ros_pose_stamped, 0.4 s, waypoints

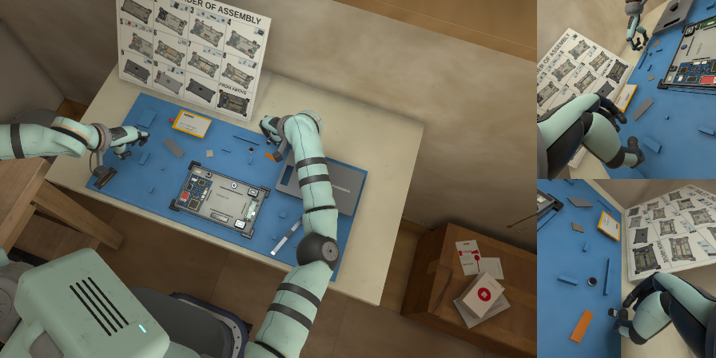R 679 -57 25, 0 0 -100, 48 88 0, 0, tips 15 31 91, 15 48 92, 6 36 63. L 485 235 94, 0 -1 -100, -91 42 0, 14, tips 14 -21 91, 14 -58 91, 5 -37 62. Base. Camera 197 -206 996, 35 10 -93, 36 -93 3
right_pose: {position: {x: 0.6793, y: -0.0568, z: 0.0251}, orientation: {x: -0.249, y: -0.968, z: -0.001, w: 0.001}}
right_gripper: {position: 0.0000}
right_thumb: {thumb_x: 0.0147, thumb_y: 0.0311, thumb_z: 0.0909}
right_index: {index_x: 0.0153, index_y: 0.0478, index_z: 0.0920}
right_middle: {middle_x: 0.0055, middle_y: 0.0364, middle_z: 0.0627}
left_pose: {position: {x: 0.4845, y: 0.2355, z: 0.0943}, orientation: {x: 0.538, y: -0.843, z: 0.003, w: 0.001}}
left_gripper: {position: 0.0142}
left_thumb: {thumb_x: 0.0143, thumb_y: -0.0206, thumb_z: 0.0906}
left_index: {index_x: 0.0142, index_y: -0.0582, index_z: 0.0913}
left_middle: {middle_x: 0.0054, middle_y: -0.0366, middle_z: 0.0622}
base: {forward: 0.0000, left: 0.0000, turn_left: 0.000}

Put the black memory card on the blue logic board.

right_pose: {position: {x: 0.6775, y: -0.0579, z: 0.0253}, orientation: {x: -0.417, y: -0.909, z: 0.001, w: 0.002}}
right_gripper: {position: 0.0086}
right_thumb: {thumb_x: 0.0147, thumb_y: 0.0241, thumb_z: 0.0909}
right_index: {index_x: 0.0143, index_y: 0.0548, index_z: 0.0920}
left_pose: {position: {x: 0.4843, y: 0.2354, z: 0.0943}, orientation: {x: 0.538, y: -0.843, z: 0.002, w: 0.000}}
left_gripper: {position: 0.0146}
left_thumb: {thumb_x: 0.0143, thumb_y: -0.0203, thumb_z: 0.0906}
left_index: {index_x: 0.0142, index_y: -0.0581, index_z: 0.0914}
left_middle: {middle_x: 0.0055, middle_y: -0.0366, middle_z: 0.0618}
base: {forward: 0.0002, left: 0.0000, turn_left: 0.000}
